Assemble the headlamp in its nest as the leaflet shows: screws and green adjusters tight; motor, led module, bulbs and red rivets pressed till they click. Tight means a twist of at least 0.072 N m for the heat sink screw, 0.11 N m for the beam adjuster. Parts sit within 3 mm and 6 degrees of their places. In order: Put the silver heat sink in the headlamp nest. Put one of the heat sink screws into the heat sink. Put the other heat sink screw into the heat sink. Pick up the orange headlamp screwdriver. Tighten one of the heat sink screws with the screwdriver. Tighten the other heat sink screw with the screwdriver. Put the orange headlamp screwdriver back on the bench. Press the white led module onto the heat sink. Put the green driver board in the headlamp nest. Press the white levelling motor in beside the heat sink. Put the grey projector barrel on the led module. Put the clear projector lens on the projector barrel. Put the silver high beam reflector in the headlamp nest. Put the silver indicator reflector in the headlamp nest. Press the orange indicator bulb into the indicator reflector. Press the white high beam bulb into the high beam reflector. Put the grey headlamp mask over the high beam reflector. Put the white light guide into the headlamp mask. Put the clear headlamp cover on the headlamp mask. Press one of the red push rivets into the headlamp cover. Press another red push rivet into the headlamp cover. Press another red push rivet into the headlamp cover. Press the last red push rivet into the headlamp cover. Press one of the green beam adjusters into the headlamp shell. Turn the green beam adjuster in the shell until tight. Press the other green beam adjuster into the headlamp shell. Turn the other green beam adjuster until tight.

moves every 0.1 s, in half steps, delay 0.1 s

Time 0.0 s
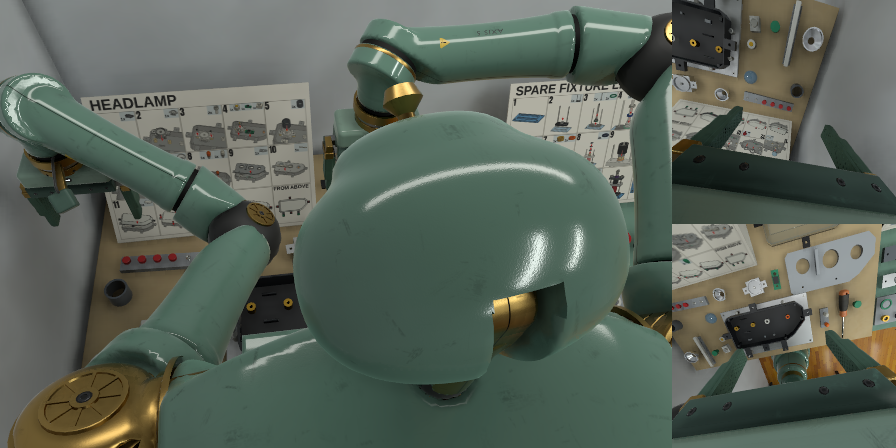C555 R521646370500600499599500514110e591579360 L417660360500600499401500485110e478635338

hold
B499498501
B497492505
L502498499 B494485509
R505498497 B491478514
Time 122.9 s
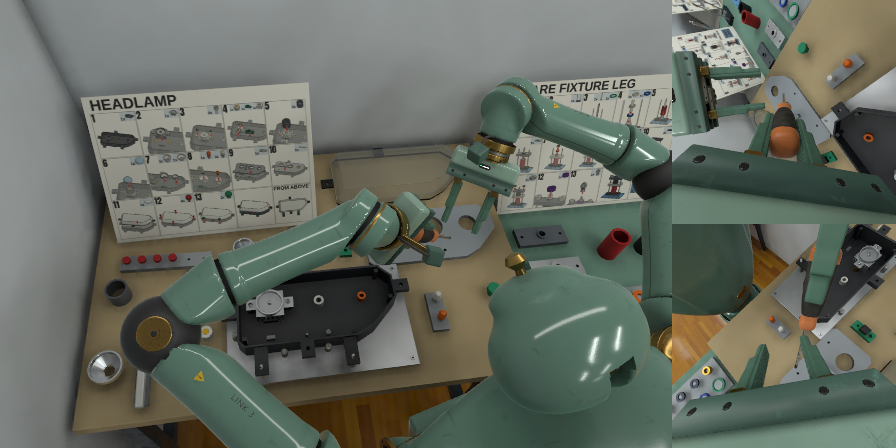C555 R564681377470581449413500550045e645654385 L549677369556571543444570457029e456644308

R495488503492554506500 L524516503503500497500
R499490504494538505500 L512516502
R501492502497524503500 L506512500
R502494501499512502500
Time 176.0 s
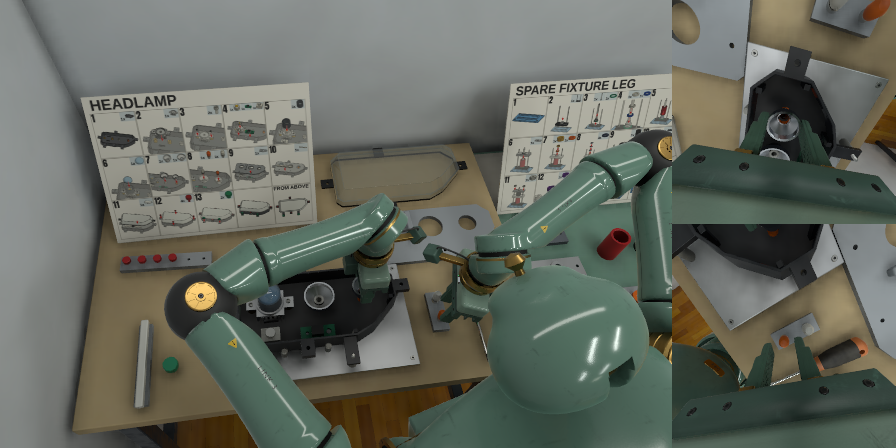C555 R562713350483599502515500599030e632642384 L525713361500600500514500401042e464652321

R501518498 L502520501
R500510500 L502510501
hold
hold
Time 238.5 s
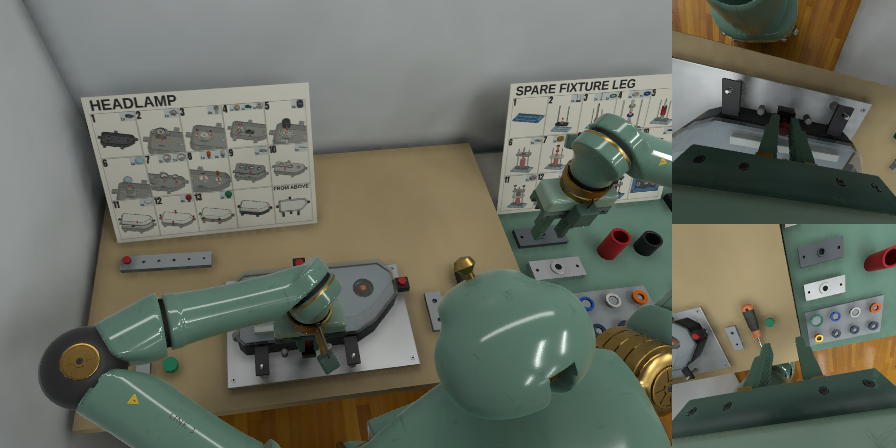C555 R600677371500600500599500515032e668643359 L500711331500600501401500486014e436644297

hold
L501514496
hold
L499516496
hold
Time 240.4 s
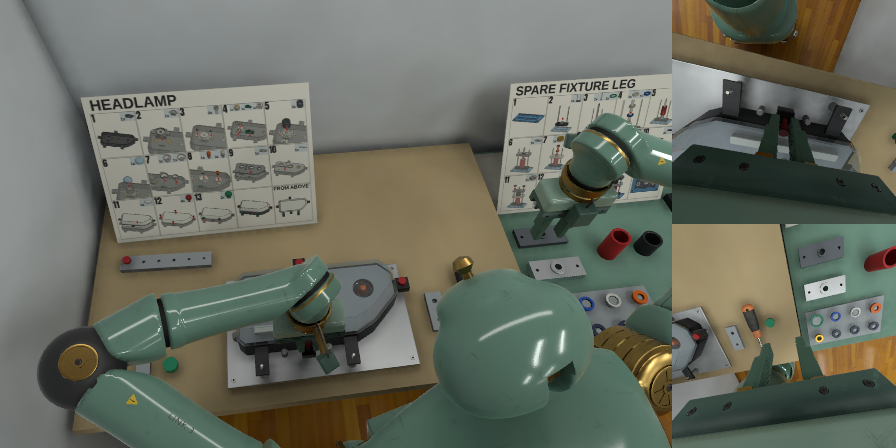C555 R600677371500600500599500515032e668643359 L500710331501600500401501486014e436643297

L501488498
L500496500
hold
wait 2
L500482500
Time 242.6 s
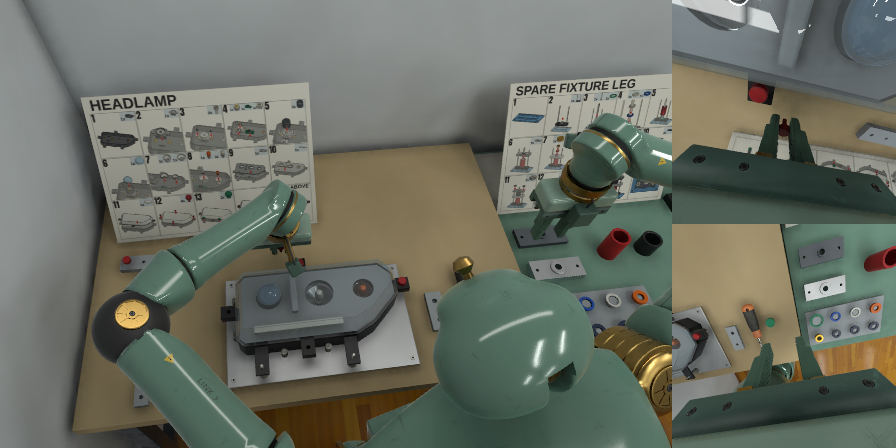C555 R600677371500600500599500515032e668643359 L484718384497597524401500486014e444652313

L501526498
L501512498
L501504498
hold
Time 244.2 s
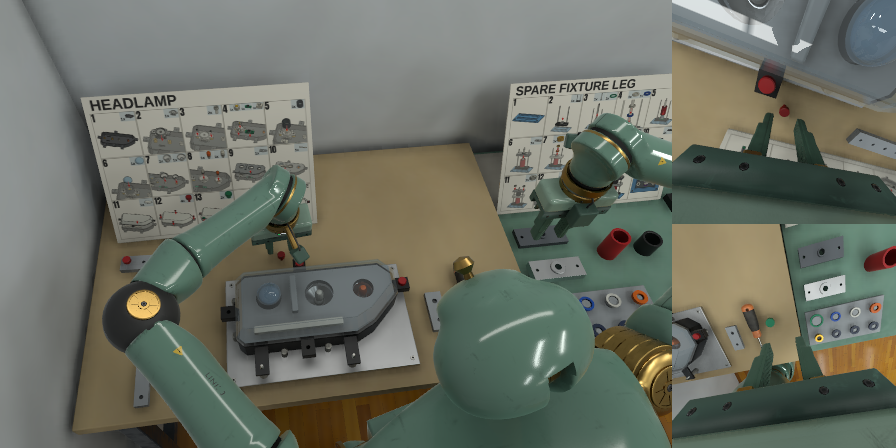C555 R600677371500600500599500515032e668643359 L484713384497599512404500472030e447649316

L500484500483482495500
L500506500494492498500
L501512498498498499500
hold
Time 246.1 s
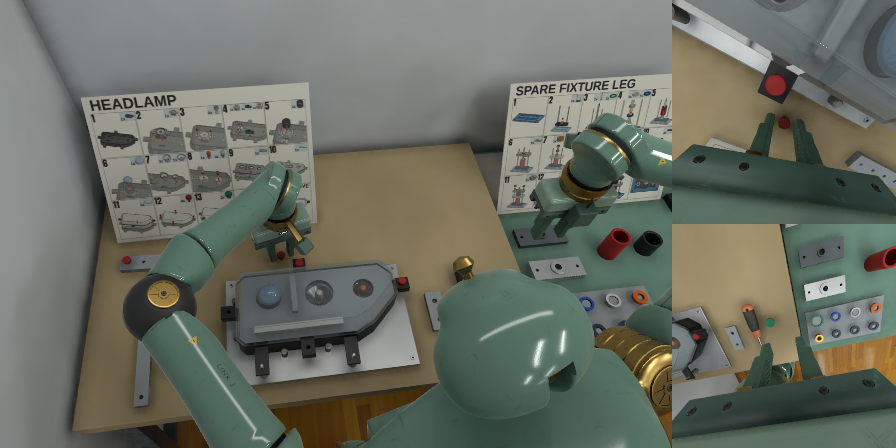C555 R600677371500600500599500515032e668643359 L484722384500600500408500461027e451653320

L501498498502500501473
hold
L500498500500500500500
hold
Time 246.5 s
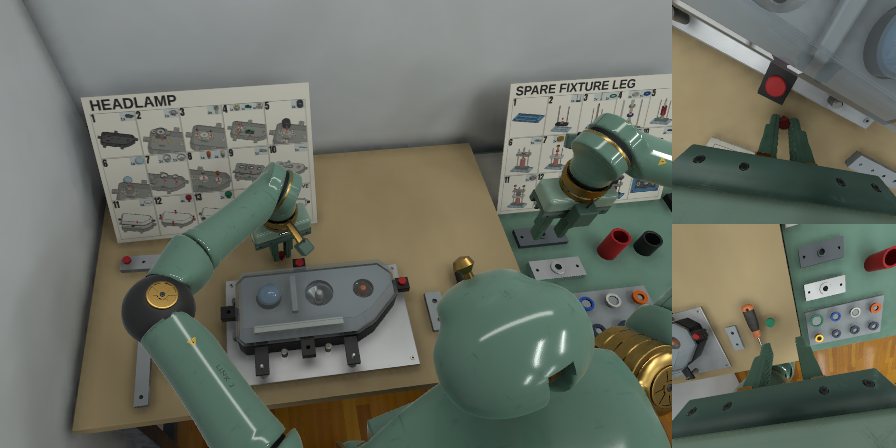C555 R600677371500600500599500515032e668643359 L484722384500600501408500461015e450653320

L501496498
L501482496
L501462496500502500500
L502438492500504500500
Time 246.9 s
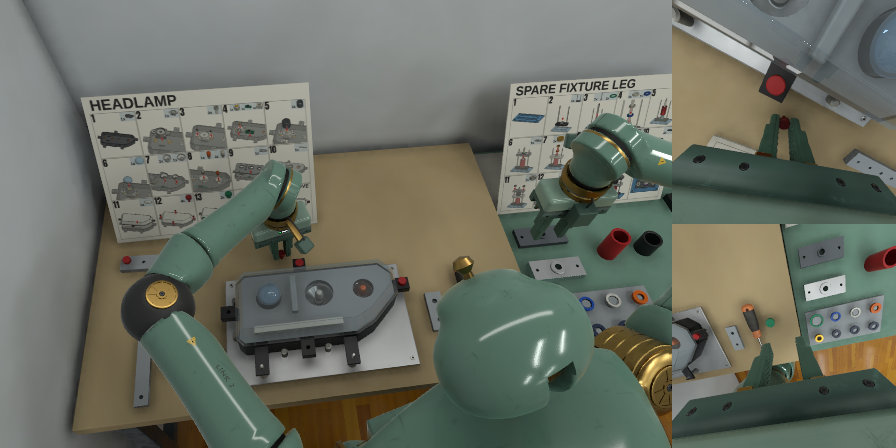C555 R600677371500600500599500515032e668643359 L484719383500600500408500461015e450652320

L505422483500506500500
L513410462500510500500
L520406441498512499500
L525418416498514499500
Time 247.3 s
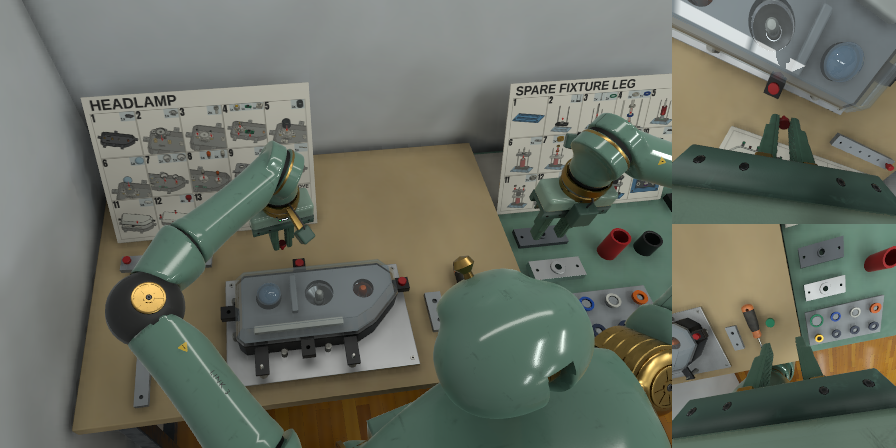C555 R600677371500600500599500515032e668643359 L486702378500600501406500467015e450643316

L531442396498514499500
L536462386498514499500
L538476380498512499500
L536490379498512499500
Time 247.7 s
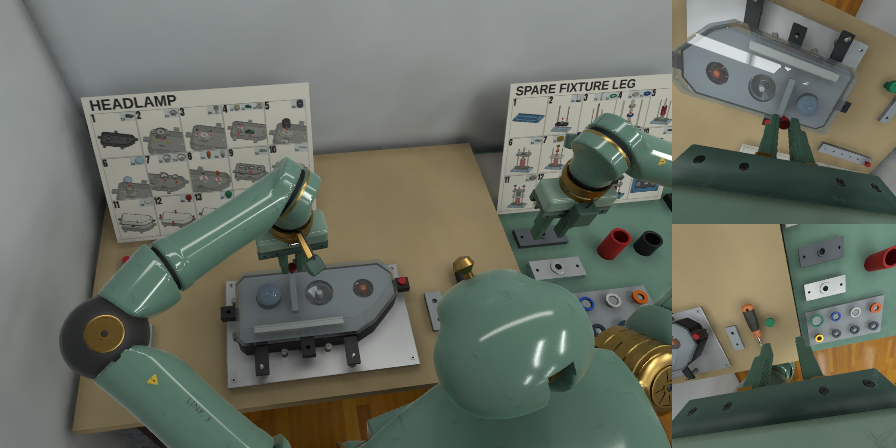C555 R600677371500600500599500515032e668643359 L492690355500600502403500477015e444635303

L534504385498512499500e478498456
L527530410496510499500e483508474
L519552437496508499500
L510560465
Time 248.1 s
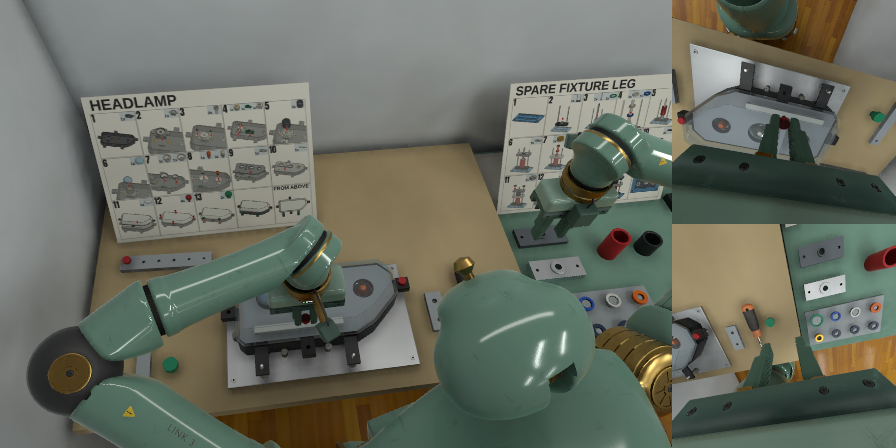C555 R600677370500600500599500515032e668643359 L499694334500600501401500485015e438635294

L504556487
L501542496500500500500
L502526501
L502512501
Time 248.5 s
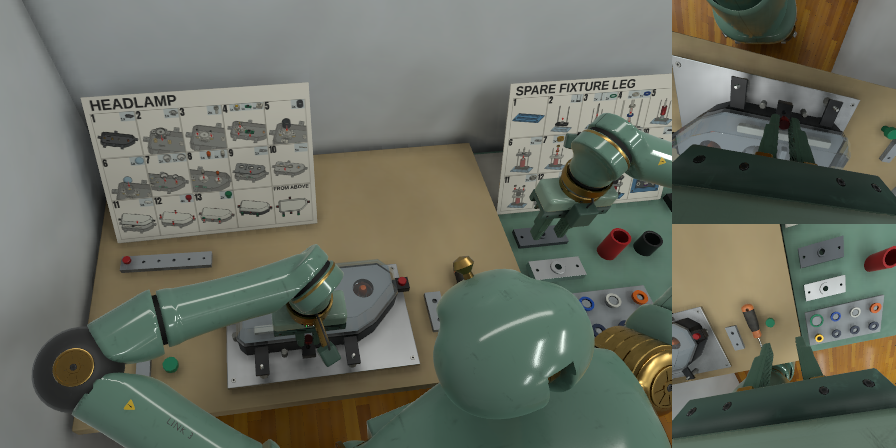C555 R600677371500600500599500515032e668643359 L500704331500600500401500486015e437640296

hold
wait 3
L499498498
L499502496
L501512496
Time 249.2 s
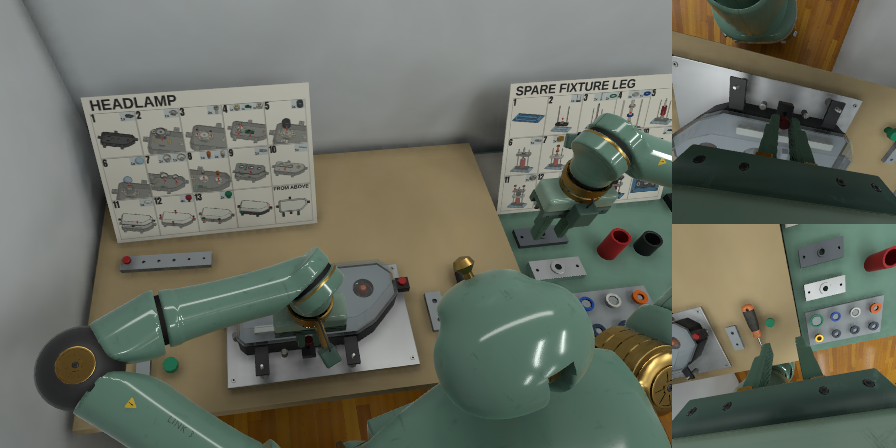C555 R600677371500600500599500515032e668643359 L500705331500600500401500486015e436641296

L501522498
L499518502
L499510502
hold
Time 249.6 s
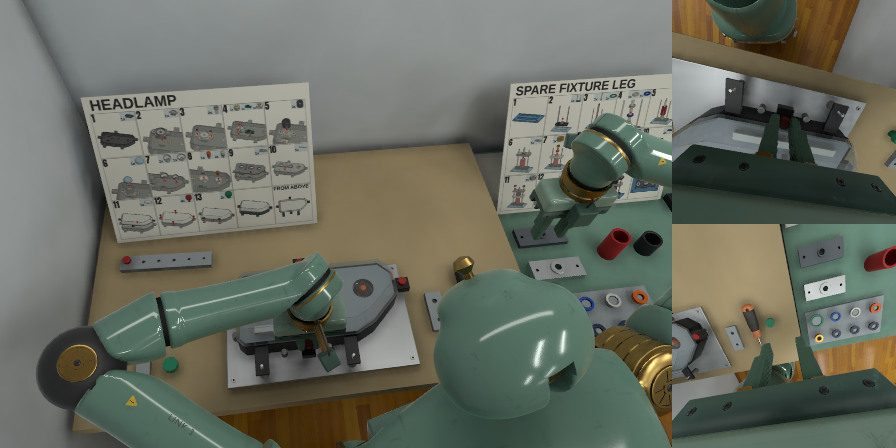C555 R600677371500600500599500515032e668643359 L500709331500600500401500486015e436643297

L499500498
hold
L499500496
L501500496
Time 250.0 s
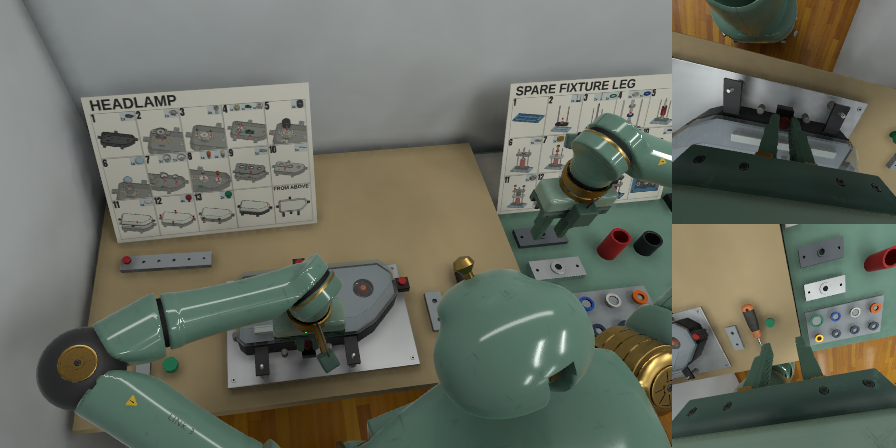C555 R600677371500600500599500515032e668643359 L499709331500600500401500486015e436643297

hold
L503500497
L502500499
hold
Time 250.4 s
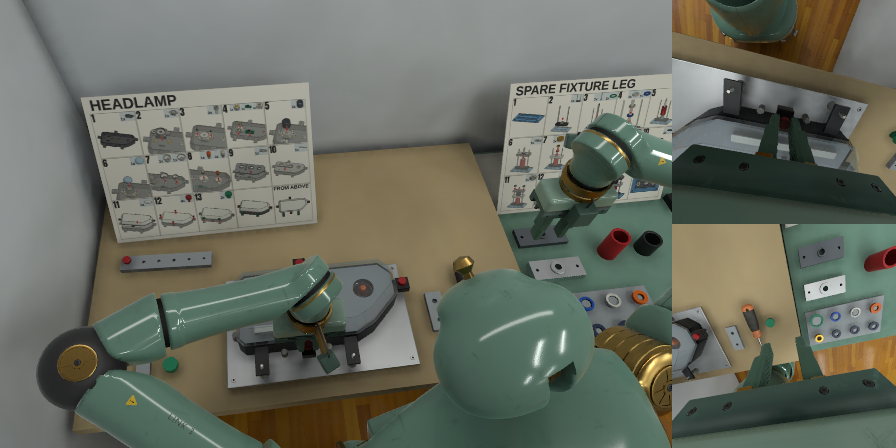C555 R600677371500600500599500515032e668643359 L500710331500600501401500486015e436643297

L502500501
L500500500
hold
hold
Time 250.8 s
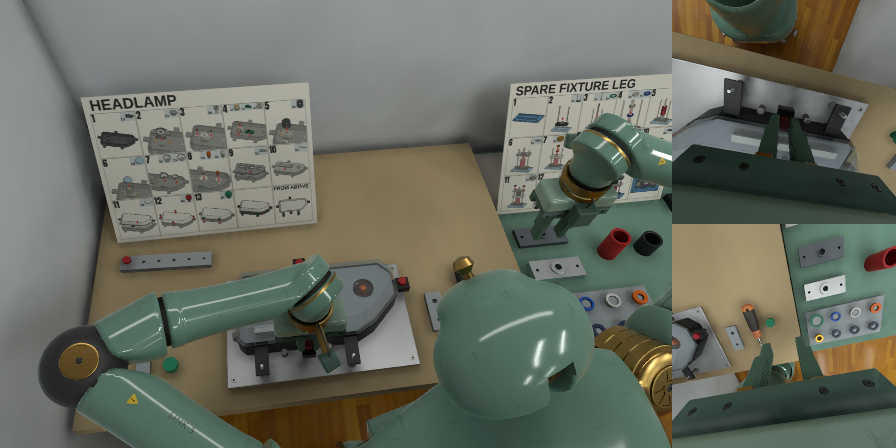C555 R600677371500600500599500515032e668643359 L500710331500600500401500486015e436643297

L501502498
L501508498
L501510498
L499510498
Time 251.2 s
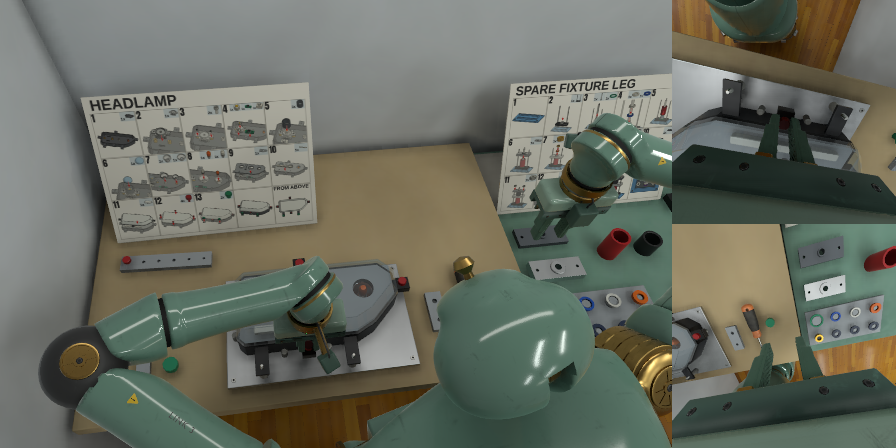C555 R600677371500600500599500515032e668643359 L500711331500600500401500486015e436644298

L499508498
hold
hold
L501502496
L501498496
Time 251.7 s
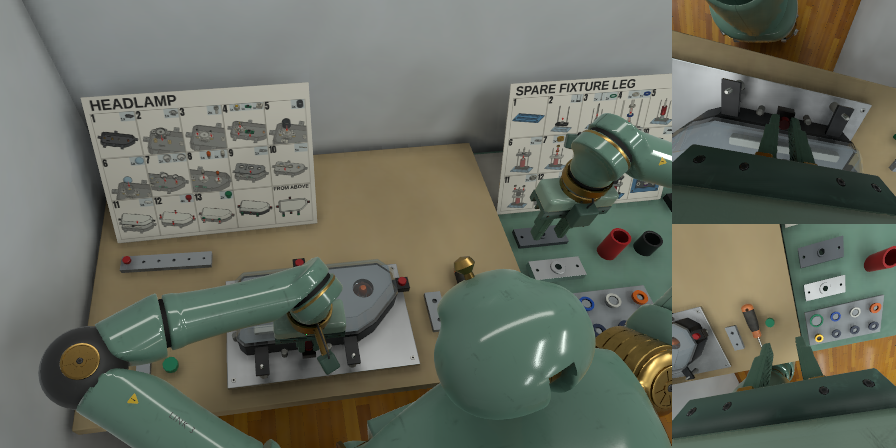C555 R600677371500600500599500515032e668643359 L500711331500600501401500486015e436644298

hold
hold
L501498496500500500515
L501498496500500500510
hold
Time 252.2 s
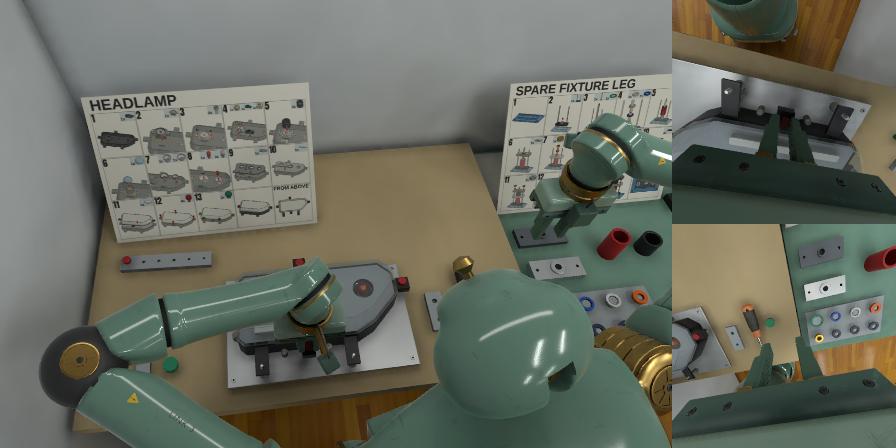C555 R600677371500600500599500515032e668643359 L500711331500600501401500486030e436644298

hold
L498496499
L500480500
L498462499
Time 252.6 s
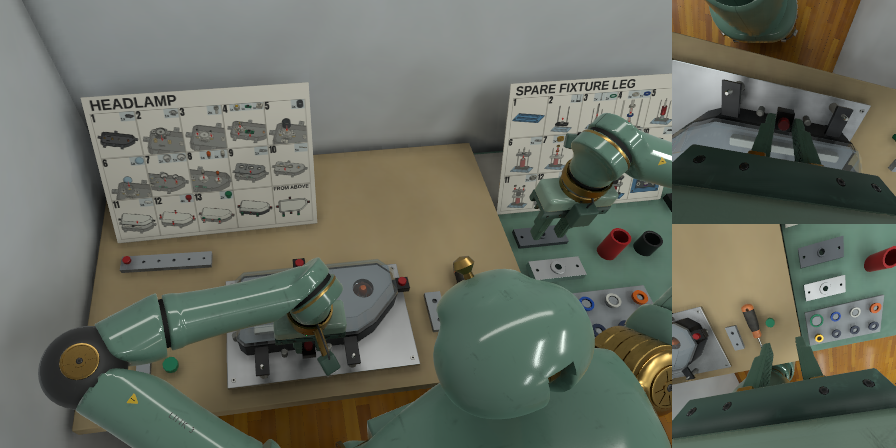C555 R600677371500600500599500515032e668643359 L500711331500600501401500486025e436644297

L486446506500496500500
L466438515500488500500
L434456533502472501500
L402476548504456501500
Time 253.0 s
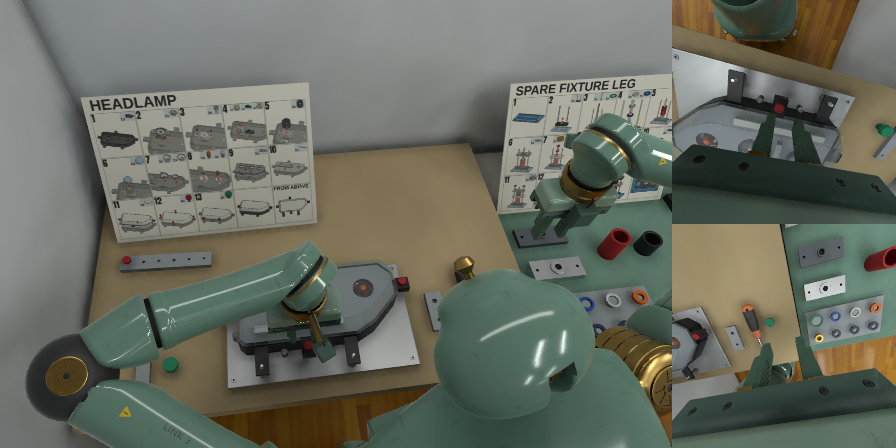C555 R600677371500600500599500515032e668643359 L496700332500600501402500482025e435640292

L386494554506446502500
L381500556507440504500
L381504556507438506500e492508483
L381506556506438508500e497504495
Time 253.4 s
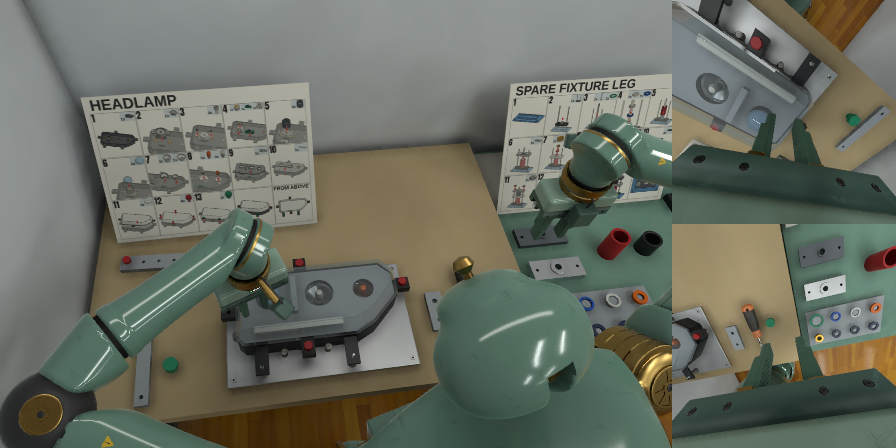C555 R600677371500600500599500515032e668643359 L473697344499600504415501447025e431642283

L378506558506436508500
L379508556504436507500
L379506556503438509500
L382506554505440510500
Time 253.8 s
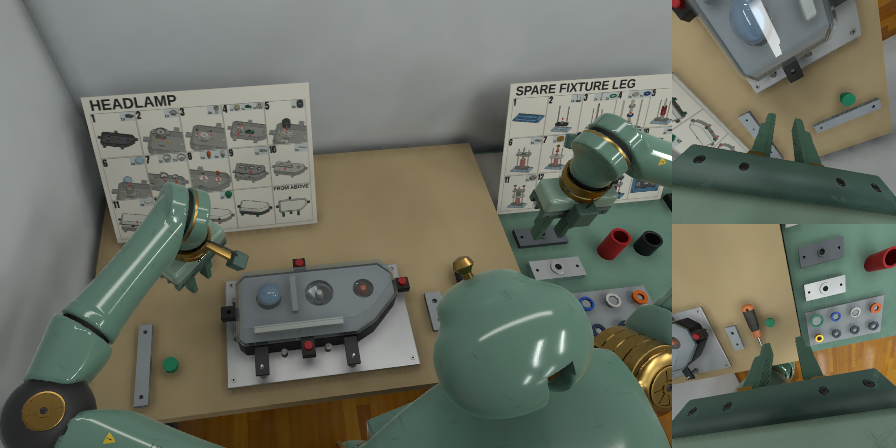C555 R600677371500600500599500515032e668643359 L444699358492600504454500411025e431644287

L383506555503438509500
L387510552501440511500
L400514548502452509500
L415520539502466507500
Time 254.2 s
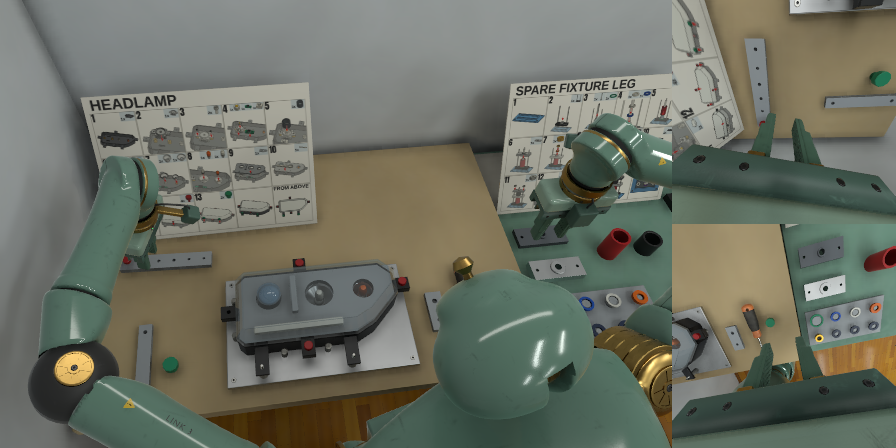C555 R600677371500600501599500515032e668643359 L422700369486599500492499400025e435645296

L438530527502480507500
L459538519500490506500
L478534510
L493526504
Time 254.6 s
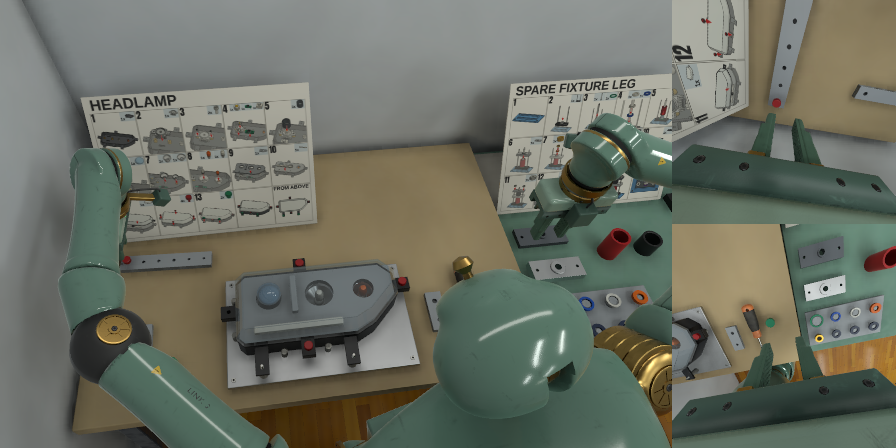C555 R600677371500600501599500515032e668643359 L408707375483599498510499400025e440651307

L499514502
L500504500502500501500
hold
hold
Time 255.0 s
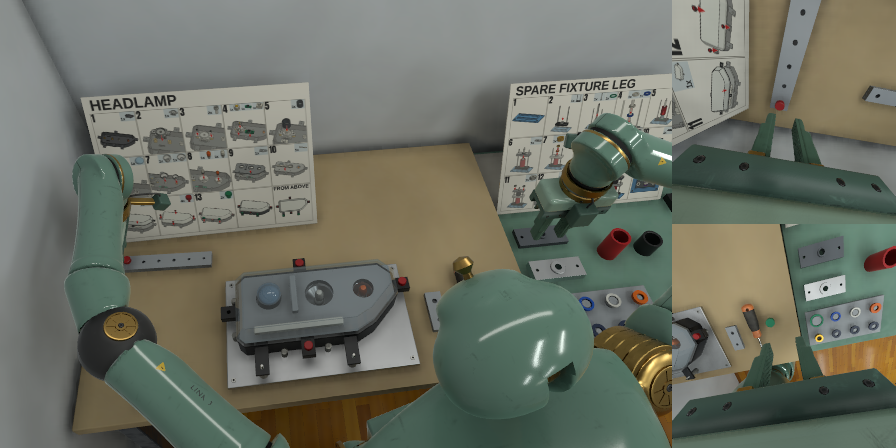C555 R600677371500600500599500515032e668643359 L407710376483598498510500401025e440653308

hold
L501512504500500500504
L500526508
L501536511
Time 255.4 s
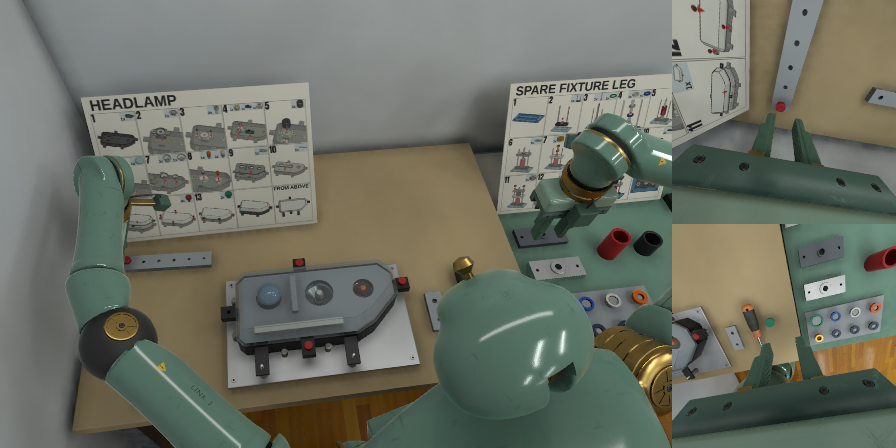C555 R600677371500600500599500515032e668643359 L407712377483598498510500401029e440654309

L501538511
L501532504
L500522500
L500510500
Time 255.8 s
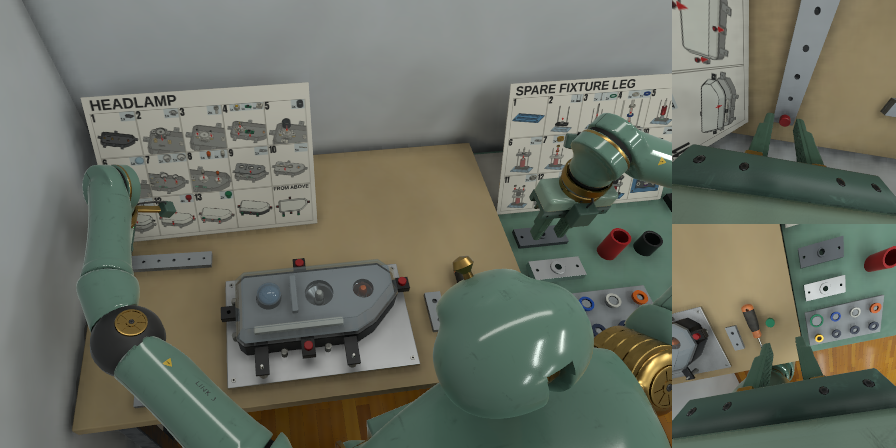C555 R600677371500600500599500515032e668643359 L407720379483598498510500401029e441659311

hold
hold
hold
L501498498500500500472
hold
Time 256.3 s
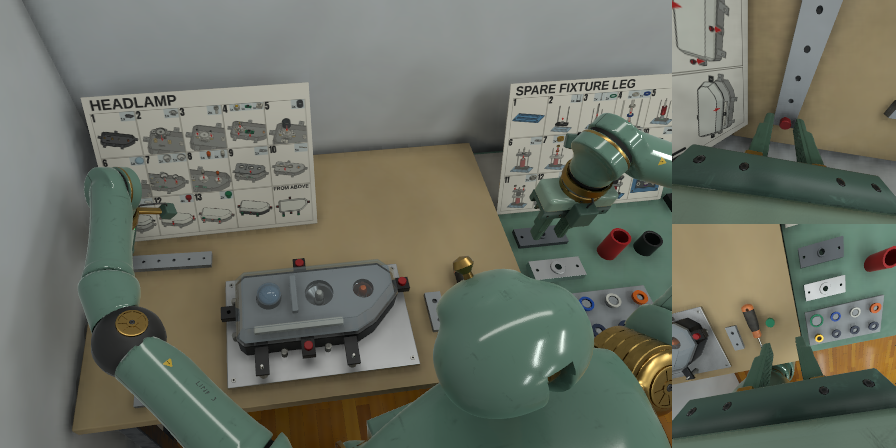C555 R600677371500600500599500515032e668643359 L407721379483598498510500401029e441659312

hold
hold
L501490498500498500500
L503474497500496500500
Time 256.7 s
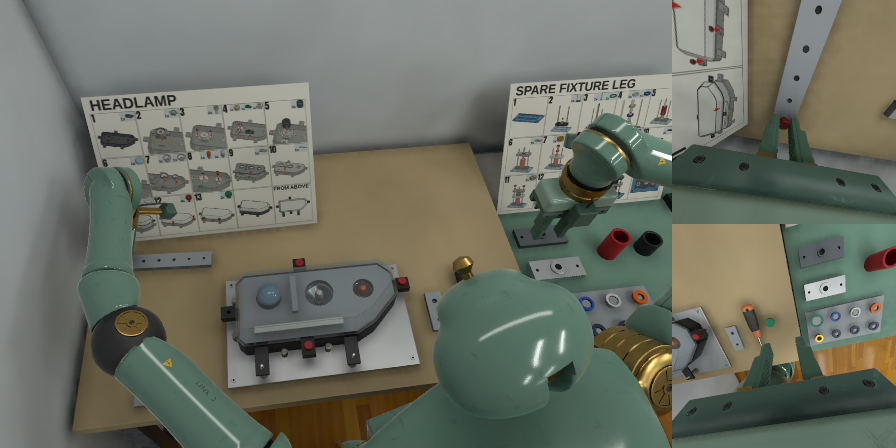C555 R600677371500600500599500515032e668643359 L407721379483598498510500401014e441659311

L514460489500482500500
L529458479500460500500
L542462473500434500500
L549466469500414500500
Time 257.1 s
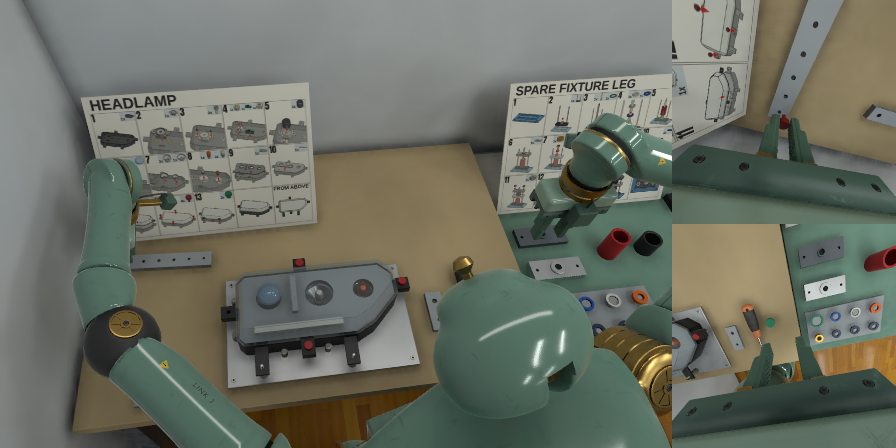C555 R600677371500600500599500515032e668643359 L410714377483598496526500403014e440655309

L554470466500404500500
L558474465500398500500
L561476464500396500500
L561478464499396498500
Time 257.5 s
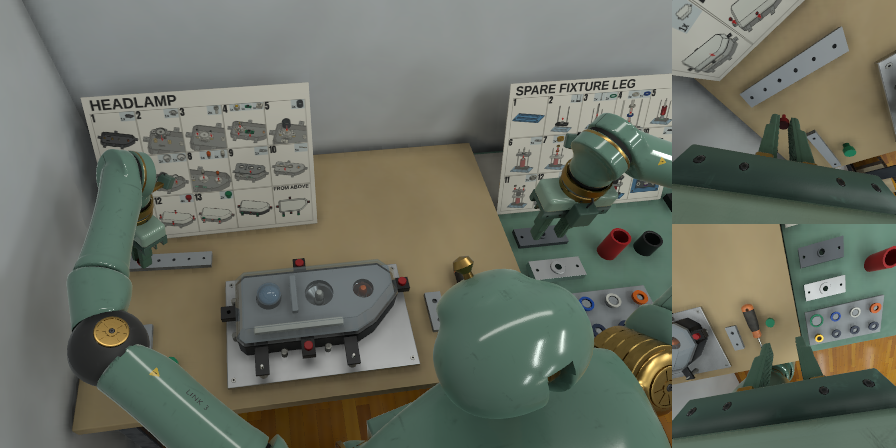C555 R600677371500600500599500515032e668643359 L421707370489598486582501442014e438650305

L562478466501394498500
L562480466500394500500
L562480466498394499500
L562480468501396498500
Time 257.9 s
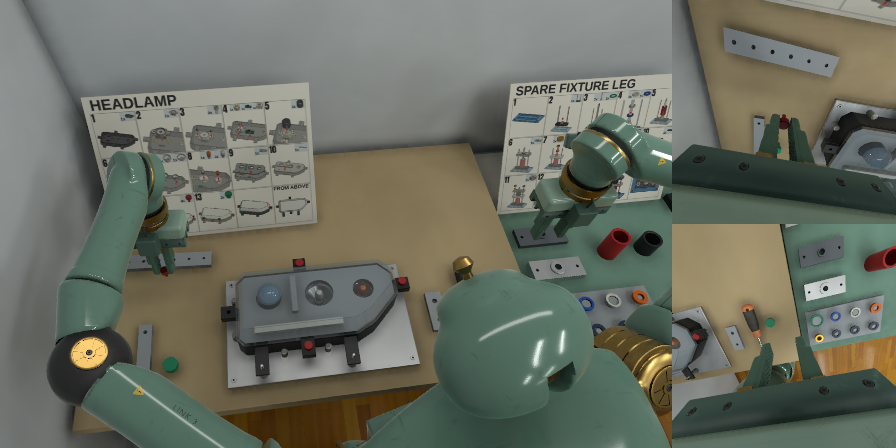C555 R600677371500600500599500515032e668643359 L434703362502599483599501517014e435649299

L561480470501396498500
L561480470501396498500
L561482470501396498500
L557484471501400498500
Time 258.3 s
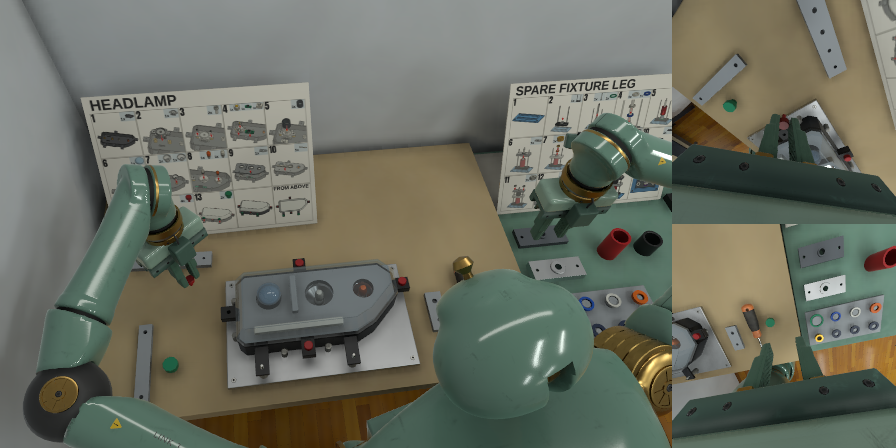C555 R600677371500600500599500515032e668643359 L447698356514599490557500582014e430653289

L557492471499410498500
L559504470499430498500
L549520475498452499500
L525536487500478500500
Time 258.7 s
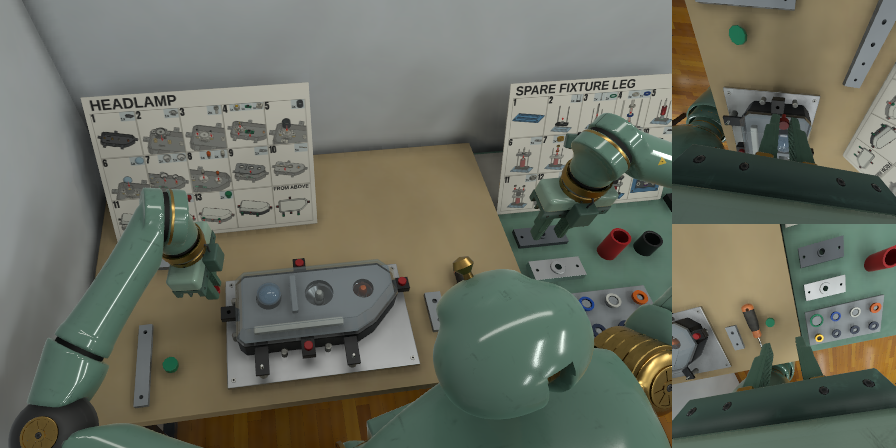C555 R600677371500600500599500515032e668643359 L460697349517598501495500600014e427659282

L507542496
L501534498
L501518498
hold
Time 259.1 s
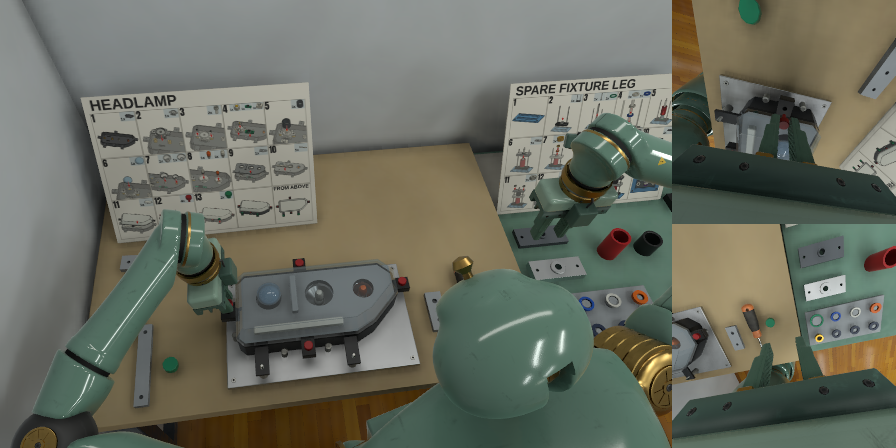C555 R600677371500600500599500515032e668643359 L463705347517598503486500599014e426663280

L500500500
hold
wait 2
L498498499
L496500499
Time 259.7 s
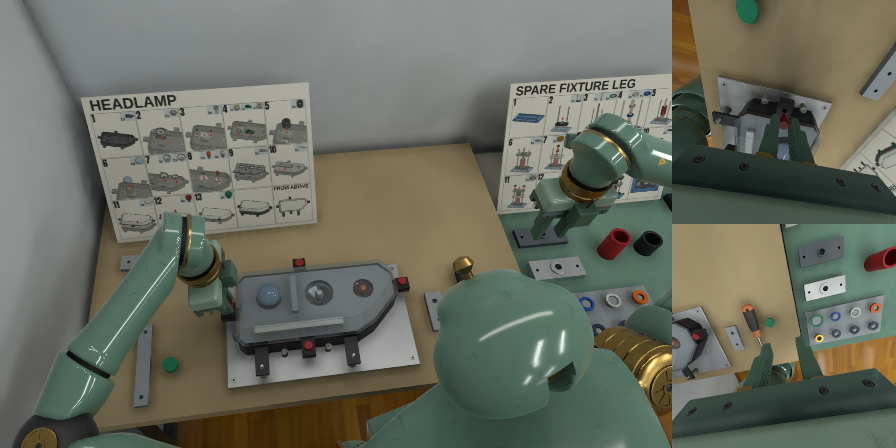C555 R600677371500600500599500515032e668643359 L463705347517598503486500599014e426663280

L496508499
L498518499
L501524498
L501524498
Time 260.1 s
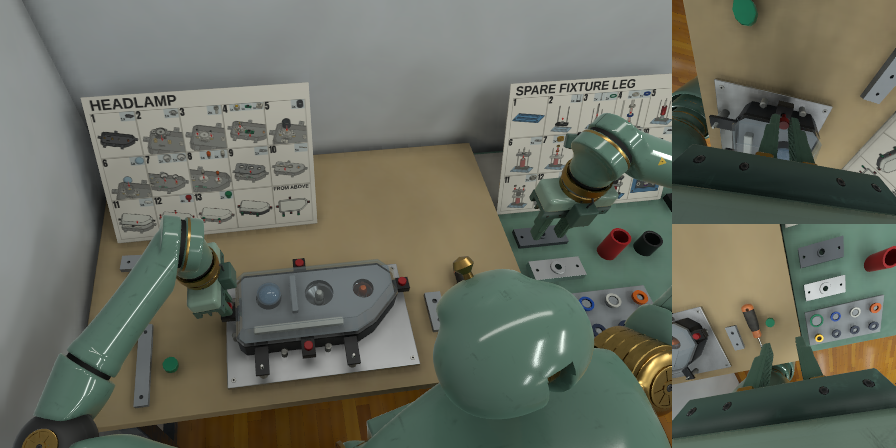C555 R600677371500600500599500515032e668643359 L462708348517598503486500599014e425664280

L500528500
L500516500
L500510500
hold
